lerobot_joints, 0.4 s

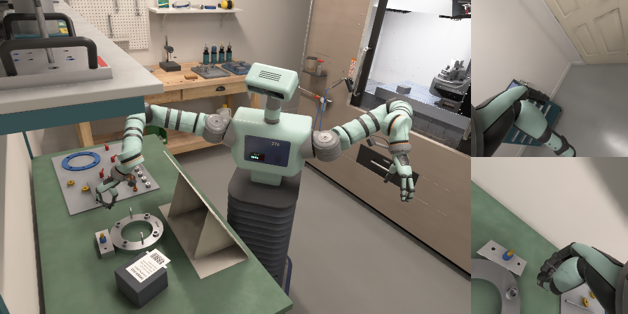R joints 75 97 -72 105 -145 95 -116, 487 -504 132, -1 0 -100, 49 -87 -1, 8, tips 13 28 104, 20 48 106, 6 49 105. L joints 77 140 -51 129 126 -79 67, 329 448 304, 0 0 -100, -91 -42 0, 81, tips 13 10 103, 18 -89 104, 3 -90 105. Torso joints 229. Base. Camera 1272 134 882, -84 -19 -50, -25 97 5
{"right_j1.pos": 74.8, "right_j2.pos": 97.5, "right_j3.pos": -71.6, "right_j4.pos": 105.1, "right_j5.pos": -145.1, "right_j6.pos": 94.5, "right_j7.pos": -115.9, "right_grip.pos": 10, "right_thumb_x.pos": 13.2, "right_thumb_y.pos": 27.7, "right_thumb_z.pos": 104.0, "right_index_x.pos": 19.9, "right_index_y.pos": 47.8, "right_index_z.pos": 105.6, "right_middle_x.pos": 5.6, "right_middle_y.pos": 48.7, "right_middle_z.pos": 105.4, "left_j1.pos": 76.7, "left_j2.pos": 140.4, "left_j3.pos": -50.8, "left_j4.pos": 128.7, "left_j5.pos": 126.1, "left_j6.pos": -79.1, "left_j7.pos": 67.2, "left_grip.pos": 100, "left_thumb_x.pos": 12.7, "left_thumb_y.pos": 10.3, "left_thumb_z.pos": 103.3, "left_index_x.pos": 17.8, "left_index_y.pos": -89.0, "left_index_z.pos": 104.3, "left_middle_x.pos": 3.4, "left_middle_y.pos": -89.5, "left_middle_z.pos": 105.2, "t1.pos": 229.4, "forward.pos": 0.0, "left.pos": 0.0, "turn_left.pos": 0.0}

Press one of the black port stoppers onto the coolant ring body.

{"right_j1.pos": 76.0, "right_j2.pos": 86.8, "right_j3.pos": -70.1, "right_j4.pos": 92.6, "right_j5.pos": -141.8, "right_j6.pos": 83.6, "right_j7.pos": -128.9, "right_grip.pos": 0, "right_thumb_x.pos": 14.5, "right_thumb_y.pos": 43.0, "right_thumb_z.pos": 98.2, "right_index_x.pos": 17.9, "right_index_y.pos": 38.9, "right_index_z.pos": 102.4, "right_middle_x.pos": 4.7, "right_middle_y.pos": 39.8, "right_middle_z.pos": 101.4, "left_j1.pos": 76.7, "left_j2.pos": 140.4, "left_j3.pos": -50.8, "left_j4.pos": 128.7, "left_j5.pos": 126.2, "left_j6.pos": -79.1, "left_j7.pos": 67.1, "left_grip.pos": 100, "left_thumb_x.pos": 12.7, "left_thumb_y.pos": 10.3, "left_thumb_z.pos": 103.3, "left_index_x.pos": 17.8, "left_index_y.pos": -89.0, "left_index_z.pos": 104.3, "left_middle_x.pos": 3.4, "left_middle_y.pos": -89.5, "left_middle_z.pos": 105.2, "t1.pos": 229.4, "forward.pos": 0.1, "left.pos": 0.1, "turn_left.pos": 0.0}
